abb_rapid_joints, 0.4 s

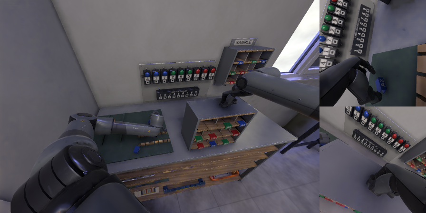R joints 100 32 -88 66 103 -57 15, 687 35 280, -14 -7 -99, 76 63 -15, 0, tips 37 65 100, 25 45 63, 6 40 65, -13 37 59. L joints 22 70 -54 103 5 -73 64, 549 450 53, -5 59 -81, -96 -24 -11, 34, tips 16 -12 123, 27 -80 125, 6 -44 75, -13 -41 66. Torso joints 726. Base. Head 37 38. Camera 112 51 644, 64 47 -61, 60 -80 0
T_ROB_R: MoveAbsJ [100.2,32.1,-88.5,66.2,103.2,-56.5,14.7], vmax, fine, tool0;
T_ROB_R: g_MoveTo 0.0;
T_ROB_R: Set_thumb [36.7,65.0,99.9];
T_ROB_R: Set_index [25.0,44.6,62.8];
T_ROB_R: Set_middle [5.6,40.2,64.8];
T_ROB_R: Set_ring [-13.0,37.5,59.3];
T_ROB_L: MoveAbsJ [22.1,69.5,-54.4,102.8,5.0,-73.4,64.1], vmax, fine, tool0;
T_ROB_L: g_MoveTo 33.8;
T_ROB_L: Set_thumb [16.5,-11.8,123.3];
T_ROB_L: Set_index [26.6,-80.2,124.7];
T_ROB_L: Set_middle [5.6,-43.9,75.0];
T_ROB_L: Set_ring [-13.1,-40.6,66.3];
Set_torso [726.0];
Set_base [0.0,0.0,0.0];
Set_head [36.7,38.0];

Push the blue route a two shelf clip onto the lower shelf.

T_ROB_R: MoveAbsJ [98.9,29.3,-89.6,63.0,103.3,-58.0,13.1], vmax, fine, tool0;
T_ROB_R: Set_thumb [35.8,49.8,115.2];
T_ROB_R: Set_index [25.0,43.8,62.7];
T_ROB_R: Set_middle [5.6,39.9,64.9];
T_ROB_R: Set_ring [-13.4,37.5,59.8];
T_ROB_L: MoveAbsJ [20.9,68.1,-55.3,99.2,2.6,-70.3,65.6], vmax, fine, tool0;
T_ROB_L: g_MoveTo 34.0;
T_ROB_L: Set_thumb [16.5,-11.5,123.3];
T_ROB_L: Set_index [26.0,-80.4,124.7];
T_ROB_L: Set_middle [5.6,-44.0,74.6];
T_ROB_L: Set_ring [-13.2,-40.6,66.4];
Set_torso [724.8];
